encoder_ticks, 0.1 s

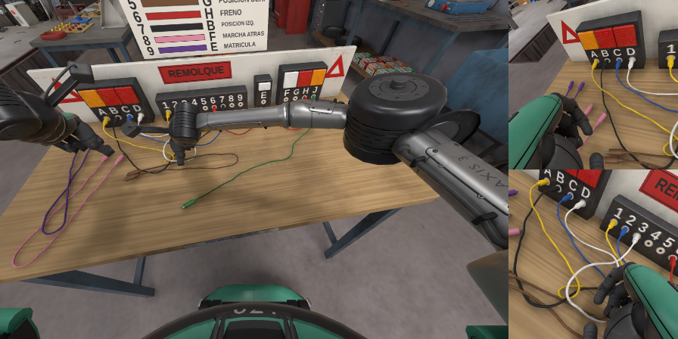R joints 93 -3 -103 76 -124 50 -99, 491 227 44, -8 24 -97, 94 33 1, 13, tips 17 27 106, 18 67 108, 6 43 74, -10 40 66, -22 39 60. L joints 105 92 -99 135 -128 81 -79, 432 354 142, 20 -16 -97, -63 -77 0, 13, tips 17 -27 107, 17 -66 108, 6 -44 74, -10 -40 66, -21 -39 60. Torso joints 256. Base. Head 0 46. Camera 121 -2 452, 62 0 -79, 0 -100 0
3103,2014,880,2914,637,2620,917,13,17,27,106,18,67,108,6,43,74,-10,40,66,-22,39,60,3246,3097,925,3580,589,2966,1149,13,17,-27,107,17,-66,108,6,-44,74,-10,-40,66,-21,-39,60,256,0,0,2048,2048,2568

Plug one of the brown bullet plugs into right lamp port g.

3099,2010,880,2900,645,2615,906,13,16,27,106,18,67,108,6,43,74,-10,40,66,-21,39,60,3244,3087,923,3569,589,2964,1149,13,17,-27,107,17,-66,108,6,-44,74,-10,-40,66,-21,-39,60,256,-23,-4,2048,2048,2568
